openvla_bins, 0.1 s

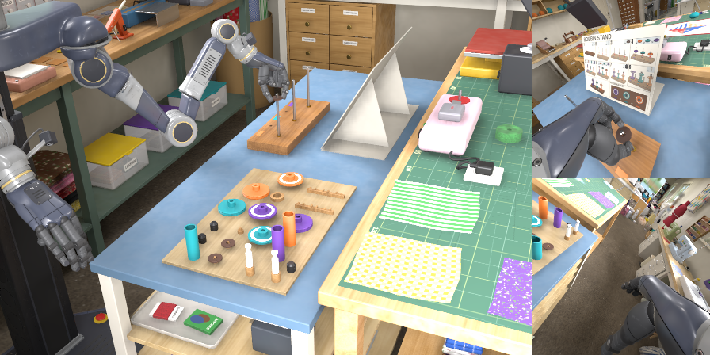R -370 130 1121, 5 87 48, 85 22 -48, 96, tips 15 -12 123, 21 106 124, 4 106 125, -13 107 122, -28 104 102. L 32 -235 1773, 20 96 18, -88 25 -39, 16, tips 15 -25 124, 15 -67 125, 6 -44 66, -10 -41 59, -22 -40 54. Base. Camera 808, -5 -87 -48

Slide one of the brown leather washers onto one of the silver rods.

128 128 128 128 128 128 255 128 128 128 128 128 128 128 128 128 128 128 128 128 128 128 129 141 136 128 128 128 3 128 128 128 128 128 128 128 128 128 128 128 128 128 128 128 128 128 128
